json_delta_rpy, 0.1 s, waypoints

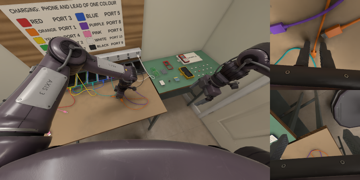R 410 -360 177, 3 25 -97, -99 12 0, 110. L 500 136 18, 2 39 -92, -100 6 0, 19. Base. Head 0 55. Camera 128 -3 637, 57 0 -82, 0 -100 0

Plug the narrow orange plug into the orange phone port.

{"right": {"position": {"x": 0.0, "y": 0.8, "z": 0.2}}, "left": {"position": {"x": -0.4, "y": 5.4, "z": -0.1}, "rotation": {"roll": -0.3, "pitch": -0.3, "yaw": -1.1}}, "base": {"forward": -0.1, "left": -0.1, "turn_left": 0.0}, "head": {"pan": -0.2, "tilt": -0.2}}
